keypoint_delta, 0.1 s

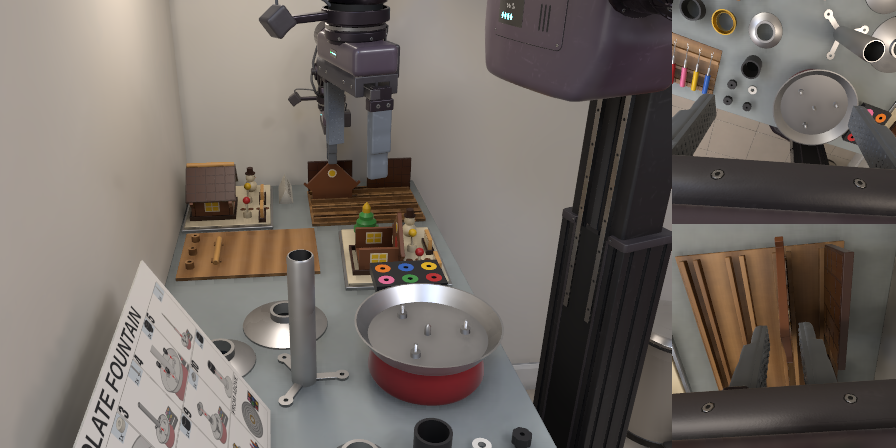R -13 539 1498, 0 100 -1, -10 1 99, 24. L 20 239 688, 0 100 0, -36 0 93, 110. Base. Camera 665, 0 43 90, 100 0 0

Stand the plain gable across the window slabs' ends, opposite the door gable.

R500515500500500501500500501 L500500500501500500501500500 B500500500
